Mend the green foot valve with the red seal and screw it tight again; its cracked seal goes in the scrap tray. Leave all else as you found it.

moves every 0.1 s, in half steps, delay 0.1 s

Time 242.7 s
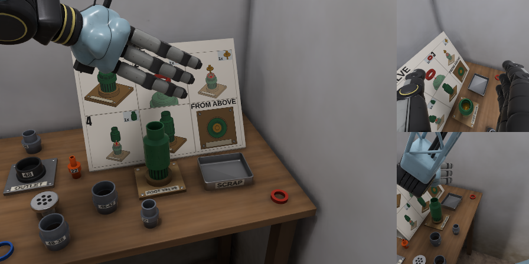C533 R480564413568549555559510420152t500408676i530590678m500590678r470590678e442441300

hold
R500500500504510512500t500503500i500497500m500497500r500497500
R498498499510524531500t500507500i500493500m500493500r500493500
R498494499518536546500t500510500i500490500m500490500r500490500
R498492499520542552500t500510499i500490499m500490499r500490499
R500494500519546554500t500509499i500490499m500490499r500490499
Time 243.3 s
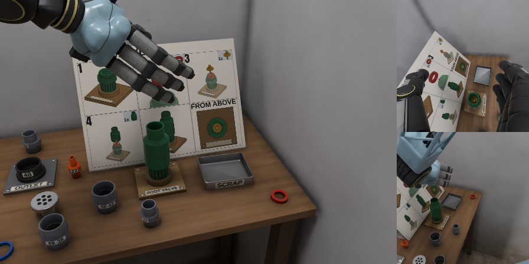C533 R480563412565559548538529412141t500416677i530581679m500581679r470581679e441440297

R502496501518548556500t500507500i500490500m500490500r500490500
R500496500517550553500t500507500i500490500m500490500r500490500
R500494500514552551500t500507500i500489500m500489500r500489500
R500496500512554549500t500507500i500489500m500489500r500489500
R503498499511556548500t500508499i500489500m500489500r500489500
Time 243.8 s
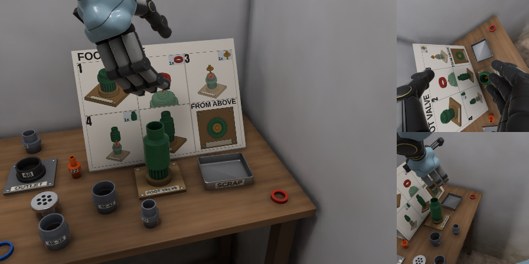C533 R479563412550580533479548415114t500428676i530564678m500564678r470564678e441440294

R504498498509556547500t500508499i500489500m500489500r500489500
R504498498506558545500t500509500i500489500m500489500r500489500
R501500498507566543500t500509500i500495500m500495500r500495500
R501500498509576544500t500510500i500496500m500496500r500496500
R501500496511582537500t500511500
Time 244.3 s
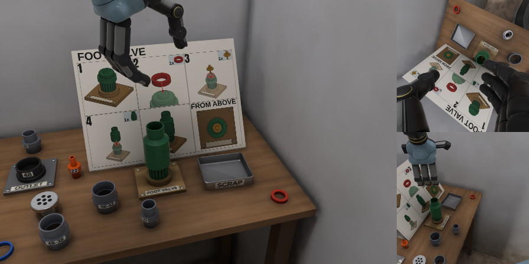C533 R479563411528594519422534448088t500439676i530551678m500551678r470551678e445440297

R502500497514586529500t500501500i500497500m500497500r500497500
R499502497514588522500t500499500i500499500m500499500r500499500
R499500497514588519500t500502500
R499500494513588516500t500505500
R498500496513588516500
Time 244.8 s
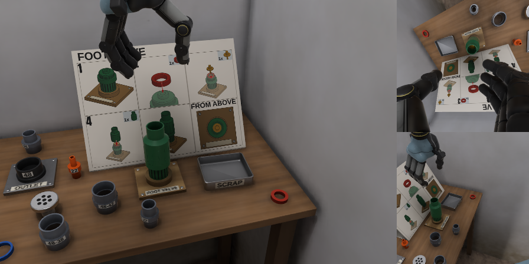C533 R479563411518597514404515524081t500445676i530549678m500549678r470549678e447441299

R498500496513588516500t500506500i500497500m500497500r500497500
R499500497512588515500t500515498i500492499m500492499r500492499
R499500497512586515500t500501500i500501500m500501500r500501500
R497500498511586512500i500503500m500503500r500503500
R497500498511586512500
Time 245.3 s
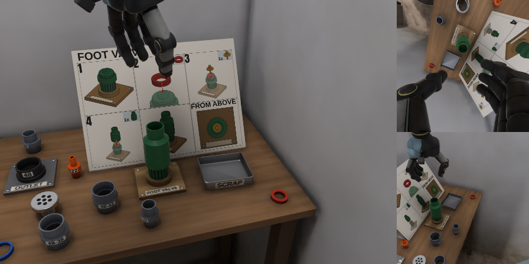C533 R479563410515598512449498586068t500454676i530546678m500546678r470546678e447441300

R497500498510586514500
R498500499510586514500
R498500499509586511500
R496500499509586511500
R497500501509586511500
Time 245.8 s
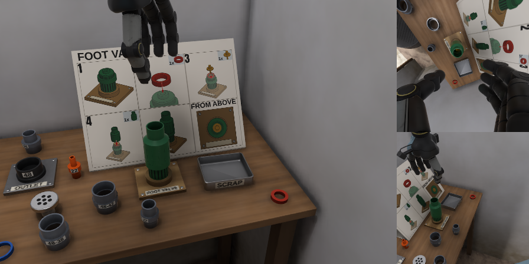C533 R478563409513599509525487596075t500450676i530548678m500548678r470548678e446441301

R497500501507586512500
R498500499507586512500
R498500499508586510500
R498498499506586509500
R497498501506586509500
